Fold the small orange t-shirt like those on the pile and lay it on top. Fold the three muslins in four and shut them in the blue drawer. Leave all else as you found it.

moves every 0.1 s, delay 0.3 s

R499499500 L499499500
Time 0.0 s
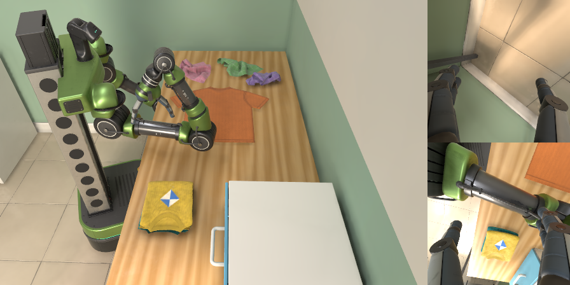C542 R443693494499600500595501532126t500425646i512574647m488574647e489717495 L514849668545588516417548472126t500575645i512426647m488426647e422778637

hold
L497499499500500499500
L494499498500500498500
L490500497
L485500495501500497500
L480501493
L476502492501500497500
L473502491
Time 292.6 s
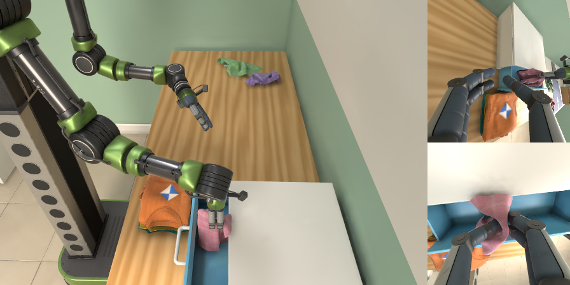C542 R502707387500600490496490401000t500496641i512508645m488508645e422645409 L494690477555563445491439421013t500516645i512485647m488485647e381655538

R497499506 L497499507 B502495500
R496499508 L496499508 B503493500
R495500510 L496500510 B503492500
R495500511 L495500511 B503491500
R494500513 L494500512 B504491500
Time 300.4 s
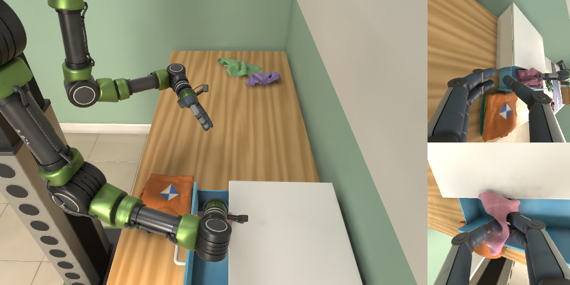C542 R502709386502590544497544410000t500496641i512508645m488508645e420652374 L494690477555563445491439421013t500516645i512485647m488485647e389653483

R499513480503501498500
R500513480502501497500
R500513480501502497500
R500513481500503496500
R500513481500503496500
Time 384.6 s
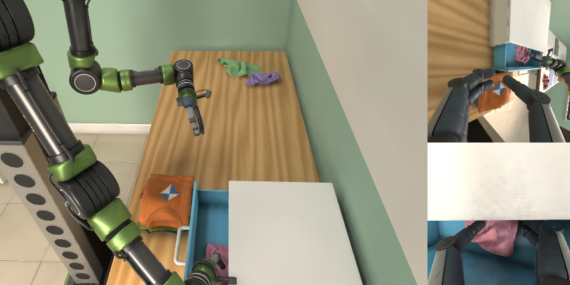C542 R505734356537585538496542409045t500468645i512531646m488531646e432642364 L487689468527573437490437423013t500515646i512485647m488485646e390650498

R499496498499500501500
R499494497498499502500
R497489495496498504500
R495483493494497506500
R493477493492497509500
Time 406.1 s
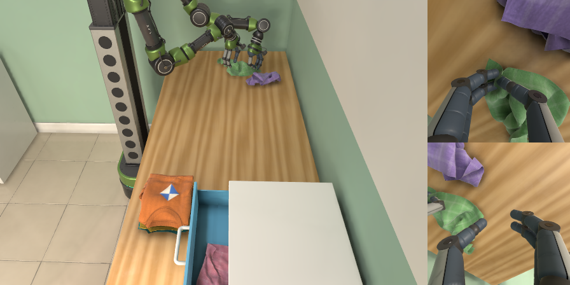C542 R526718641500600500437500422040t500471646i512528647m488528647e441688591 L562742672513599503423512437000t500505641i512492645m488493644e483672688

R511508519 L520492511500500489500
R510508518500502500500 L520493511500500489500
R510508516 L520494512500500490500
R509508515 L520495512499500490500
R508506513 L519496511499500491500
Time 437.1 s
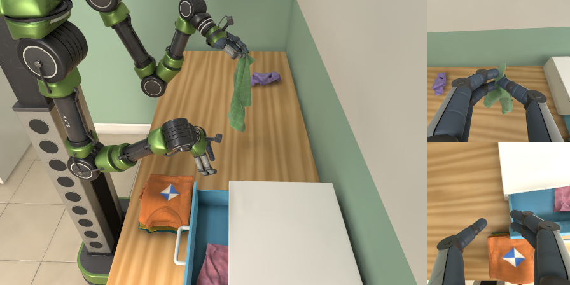C542 R498699436536593506493509401040t500471646i512528647m488528647e401686431 L528643516580560503494513401000t500505641i512492645m488493644e440681537

R499508516510502501500 L496534481496496517500
R499508517511501502500 L497536485496495517500
R498509518511501502500 L499537491497495517500
R499510520512501502500 L501537498497495517500
R499511521512502502500 L505536507497495517500
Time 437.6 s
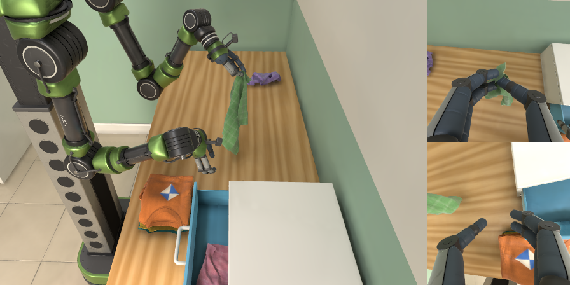C542 R498702443535592519490524403040t500471646i512528647m488528647e398686431 L525656506566575503498506400000t500505641i512492645m488494644e438682533

R499510521512502502500 L508534516498495516500
R500510520511502502500 L510531522498496514500
R500510519510501501500 L512528526498496512500
R500509517508501501500 L511523527498497510500
R499507514507501501500 L511519526499497509500
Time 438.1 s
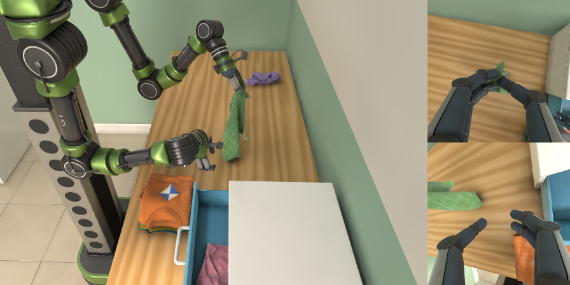C542 R498706451532588534487539409040t500471646i512528647m488528647e395686432 L526672506545589504505502400000t500505641i512492645m488494644e439681534

R499505511505501501500 L508513521500498507500
R499503507 L505508514
R499501504502500500500 L502504508500499502500t500486493
hold
hold
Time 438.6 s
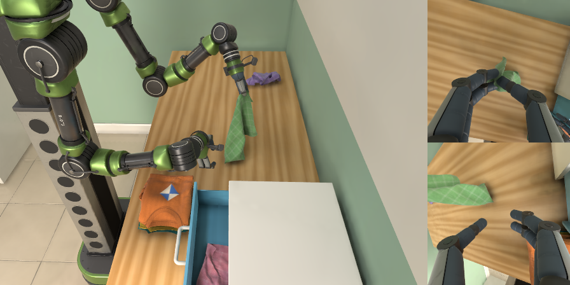C542 R498710458531585543485549414040t500471646i512528647m488528647e394685431 L531682516531595504509501400000t500505641i512492645m488494644e443680537

L499499500
hold
hold
hold
hold
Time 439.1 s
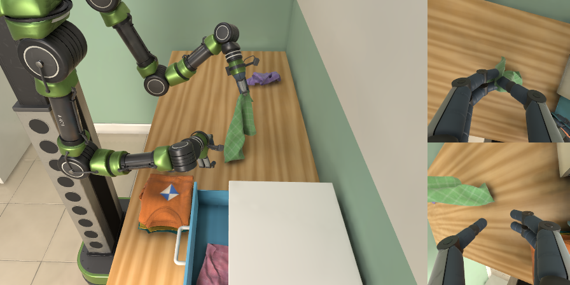C542 R498710459531584545485551415040t500471646i512528647m488528647e394685431 L532683518529596504510501401000t500505642i512492645m488494644e444680538

hold
hold
hold
hold
hold
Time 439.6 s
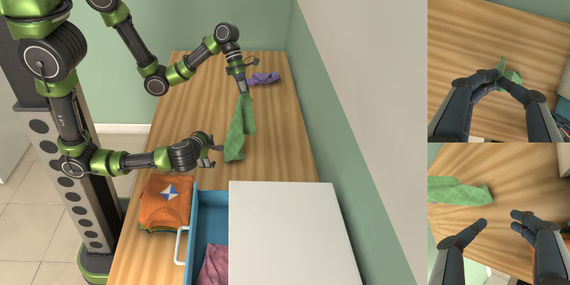C542 R498710459531584545485551415040t500471646i512528647m488528647e394685431 L532683518529596504510501401000t500505642i512492645m488494644e444680538

hold
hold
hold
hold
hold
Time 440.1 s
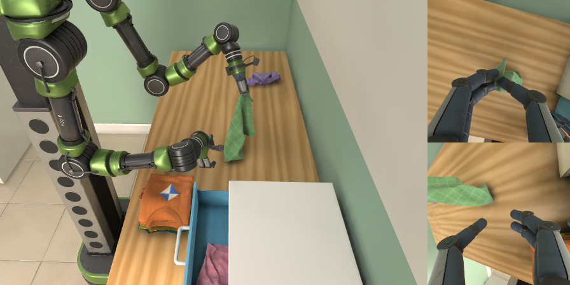C542 R498710459531584545485551415040t500471646i512528647m488528647e394685431 L532683518529596504510501401000t500505642i512492645m488494644e444680538

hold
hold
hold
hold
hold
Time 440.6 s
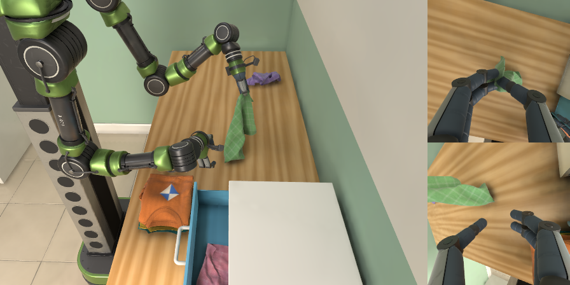C542 R498710459531584545485551415040t500471646i512528647m488528647e394685431 L532683518529596504510501401000t500505642i512492645m488494644e444680538

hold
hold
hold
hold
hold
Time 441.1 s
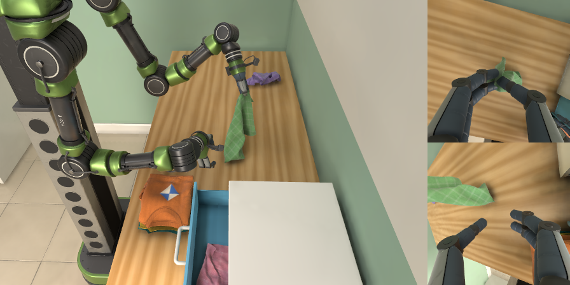C542 R498710459531584545485551415040t500471646i512528647m488528647e394685431 L532683518529596504510501401000t500505642i512492645m488494644e444680538

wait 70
L499502500
L499506501
L500513504500500501500
L501519507500500502500
L501523513
L501524519500499502500
L502521526
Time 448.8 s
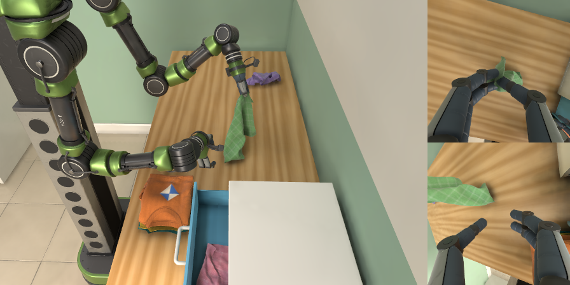C542 R498710459531584545485551415040t500471646i512528647m488528647e394685431 L532685518529596504510502401000t500505642i512492645m488494644e443680538

L503516530
L503512533500499500500
L503510534501499500500
L503510534503499500500
L503510534504499500500
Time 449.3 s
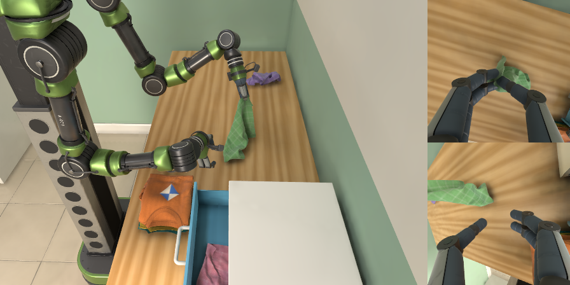C542 R498710459531584545485551415040t500471646i512528647m488528647e394685431 L533694526526596505511502401000t500505642i512492645m488494644e441681540

L503511534504499500500
L503512533504500500500
L503514532504500500500
L503516532504500501500
L503518530503500501500
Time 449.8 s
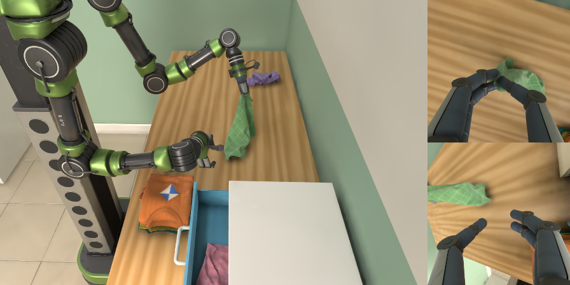C542 R498710459531584545485551415040t500471646i512528647m488528647e394685431 L535699541526596508512505401000t500505642i512492645m488494644e441681544

L503520530503500501500
L502521528503500501500
L502522528503500501500
L502523527503500501500
L502524526503500501500
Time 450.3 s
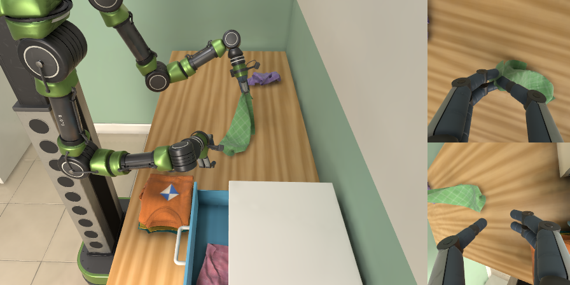C542 R498710459531584545485551415040t500471646i512528647m488528647e394685431 L537706554525596512512509401000t500505642i512492645m488494644e441680547

L502525525503499501500
L502525524503499501500
L503525523504500501500
L503525523504500501500
L503526523504501501500
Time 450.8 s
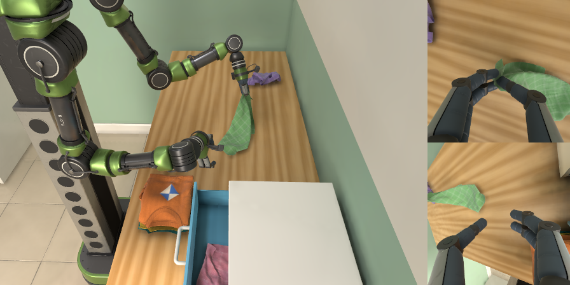C542 R498710459531584545485551415040t500471646i512528647m488528647e394685431 L538716565523596516512514402000t500505642i512492645m488494644e442680550

L502526523504501502500
L502525521
L502521519503501501500
L502516513
L500511509502500500500
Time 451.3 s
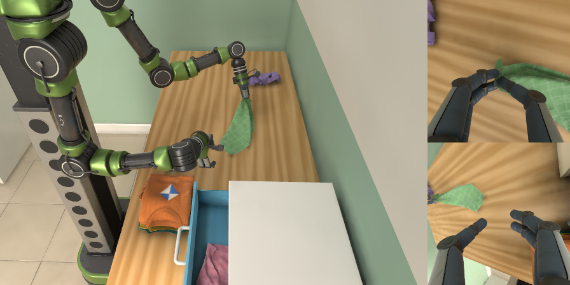C542 R498710459531584545485551415040t500471646i512528647m488528647e394685431 L540727575521595521511519402000t500505642i512492645m488494644e444679552

L500505505502500500500
L499502502
hold
hold
hold
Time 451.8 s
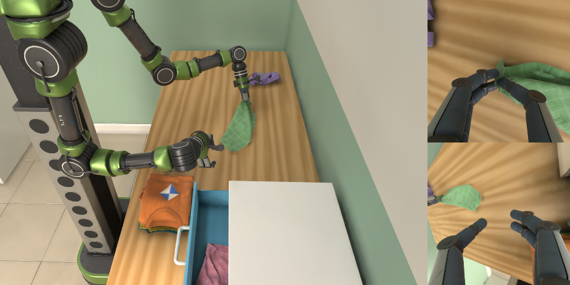C542 R498710459531584545485551415040t500471646i512528647m488528647e394685431 L540734581520595524510522403000t500505642i512492645m488494644e446678554

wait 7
L499499499
L499499497 B500502500
L499499496 B500504500
L498499494 B501505500
L498500493 B501506500
L498500490 B501508500
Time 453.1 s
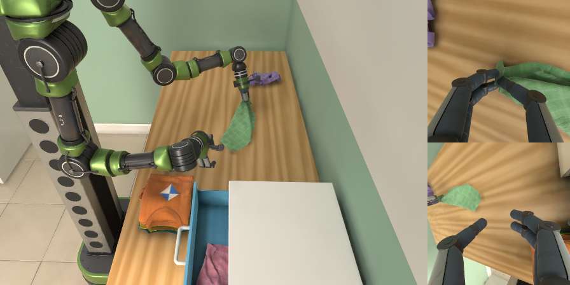C542 R498710459531584545485551415040t500471646i512528647m488528647e394685432 L540734581520595524510523403000t500505642i512492645m488494644e446678554

L497499488 B501510500
L497499487 B502511500
L497499486 B502512500
L497499485 B502512500
L496499483 B501513500
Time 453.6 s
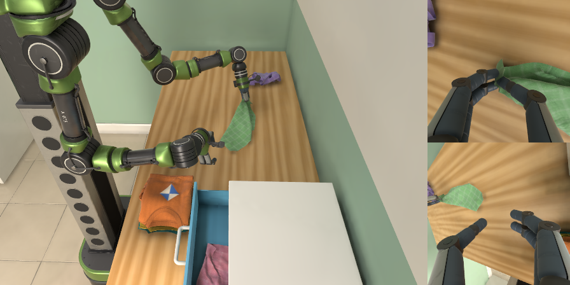C542 R499710464531584545485551415040t500471646i512528647m488528647e394685436 L540734582520595524510523403000t500505642i512492645m488494644e446678557

L496499482 B501514500
L496499481 B502515500
L496499481 B502516500
R500500500 L497500480 B502517500
L496500479499500500500 B502517500
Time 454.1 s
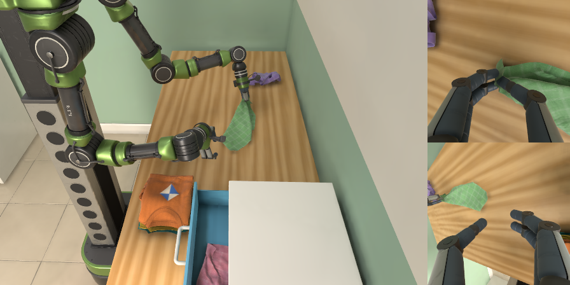C542 R500710471531584545485551415040t500471646i512528647m488528647e395685442 L540734582520595524510523403000t500505642i512492645m488494644e444680561

L495500479 B503516500
L495499479 B502516500
L496499478 B502516500
L496499479 B502516500
L496499480 B502516500
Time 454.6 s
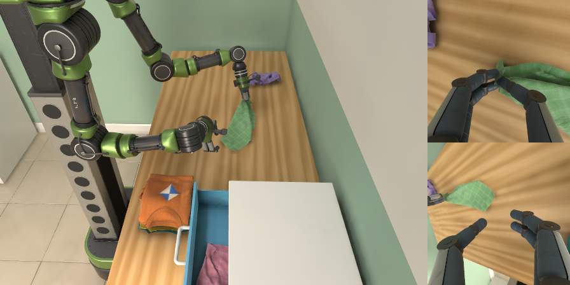C542 R502710480531584545485551415040t500471646i512528647m488528647e397685451 L541734583520595524510522403000t500505642i512492645m488494644e443681567

L496499481 B502515500
L496499482 B502514500
L496499482 B502513500
L496499483 B502512500
L496500484 B501511500
